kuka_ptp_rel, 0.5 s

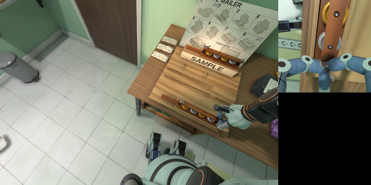R joints 24 -2 141 9 32 3, 240 -113 73, 0 0 -100, 84 -55 0, 8, tips 0 -9 132, 13 7 132, -10 6 131. Torso joints 169. Base. Camera 37 228 615, 39 12 -91, 29 -96 0

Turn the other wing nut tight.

PTP_REL {A1 -0.22, A2 0.04, A3 0.04, A4 -0.09, A5 0.06, A6 56.53}
GRIP(0.0)
